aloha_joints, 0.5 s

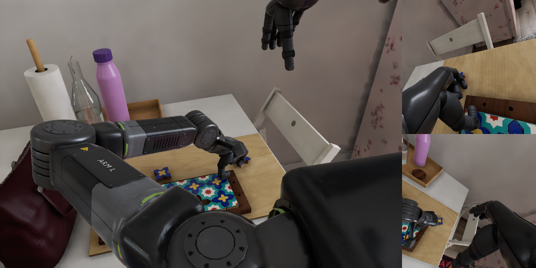R joints 130 14 -77 97 -93 102 -98, 437 22 409, 0 0 -100, 100 0 0, 96, tips 15 -12 123, 21 106 124, 4 106 125, -13 107 122, -28 104 102. L joints 96 42 -108 102 77 -36 14, 514 92 42, -1 -1 -100, -62 79 0, 24, tips 17 -20 106, 16 -74 108, 6 -44 74, -10 -40 66, -21 -39 59. Torso joints 206. Base. Camera -105 247 621, 82 -9 -57, -15 -99 -6
[1.681, 0.725, -1.879, 1.774, 1.343, -0.625, 0.252, 0.25, 0.017, -0.020, 0.106, 0.016, -0.074, 0.108, 0.006, -0.044, 0.074, -0.010, -0.040, 0.066, -0.021, -0.039, 0.059, 2.262, 0.247, -1.350, 1.692, -1.631, 1.781, -1.713, 1.00, 0.015, -0.012, 0.123, 0.021, 0.106, 0.124, 0.004, 0.106, 0.125, -0.013, 0.107, 0.122, -0.028, 0.104, 0.102, 0.206, 0.000, 0.000, 0.000]

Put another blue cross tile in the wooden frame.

[1.598, 0.484, -1.779, 1.350, 1.686, -0.669, -0.246, 0.25, 0.016, -0.020, 0.106, 0.016, -0.074, 0.108, 0.006, -0.044, 0.073, -0.010, -0.040, 0.066, -0.021, -0.039, 0.059, 2.263, 0.246, -1.349, 1.693, -1.630, 1.781, -1.711, 1.00, 0.015, -0.012, 0.123, 0.021, 0.106, 0.124, 0.004, 0.106, 0.125, -0.013, 0.107, 0.122, -0.028, 0.104, 0.102, 0.206, 0.000, 0.000, 0.000]
